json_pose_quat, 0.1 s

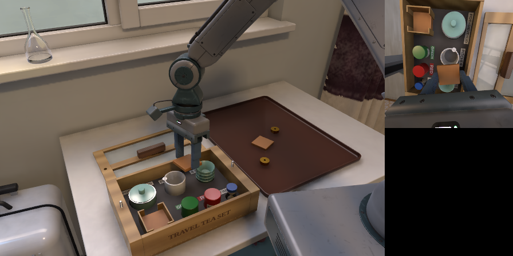R 358 357 112, -13 4 -99, 85 52 -9, 53. Base. Camera -236 413 594, 83 -10 -55, -12 -99 -1
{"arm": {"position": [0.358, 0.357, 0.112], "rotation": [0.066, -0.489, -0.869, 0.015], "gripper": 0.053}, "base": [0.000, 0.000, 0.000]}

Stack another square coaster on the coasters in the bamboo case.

{"arm": {"position": [0.309, 0.388, 0.115], "rotation": [0.077, -0.519, -0.851, 0.023], "gripper": 0.045}}
